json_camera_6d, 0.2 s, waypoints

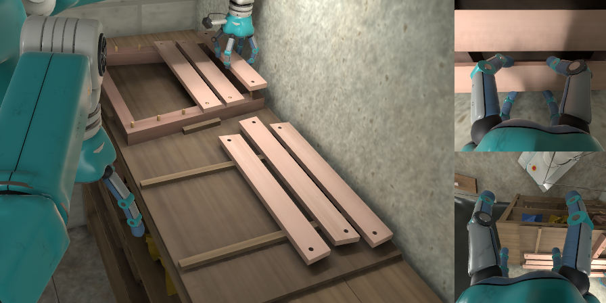R -177 74 615, -10 79 61, 28 -56 78, 126, tips 0 -73 123, 72 0 123, 0 72 123, -72 0 123. L 17 -250 1348, -12 79 61, -93 -30 20, 70, tips 0 42 123, 42 0 123, 0 -41 123, -41 0 123. Base. Camera 1508, 9 -79 -60
{"right": {"position": [-0.177, 0.074, 0.615], "rotation": [-0.956, -0.242, 0.164, 0.276, -0.563, 0.779], "gripper": 0.126, "thumb": [0.000, -0.073, 0.123], "index": [0.072, 0.000, 0.123], "middle": [0.000, 0.072, 0.123], "ring": [-0.072, 0.000, 0.123]}, "left": {"position": [0.017, -0.250, 1.348], "rotation": [-0.341, 0.544, -0.767, -0.933, -0.296, 0.205], "gripper": 0.070, "thumb": [0.000, 0.042, 0.123], "index": [0.042, 0.000, 0.123], "middle": [0.000, -0.041, 0.123], "ring": [-0.041, 0.000, 0.123]}, "base": [0.000, 0.000, 0.000]}

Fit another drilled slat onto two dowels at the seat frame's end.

{"right": {"position": [-0.177, 0.074, 0.615], "rotation": [-0.956, -0.241, 0.164, 0.276, -0.563, 0.779], "gripper": 0.126, "thumb": [0.000, -0.073, 0.123], "index": [0.072, 0.000, 0.123], "middle": [0.000, 0.072, 0.123], "ring": [-0.072, 0.000, 0.123]}, "left": {"position": [0.016, -0.249, 1.350], "rotation": [-0.340, 0.546, -0.766, -0.933, -0.296, 0.203], "gripper": 0.055, "thumb": [0.000, 0.018, 0.116], "index": [0.010, 0.001, 0.113], "middle": [0.000, -0.009, 0.112], "ring": [-0.008, 0.001, 0.112]}, "base": [0.000, 0.000, 0.000]}
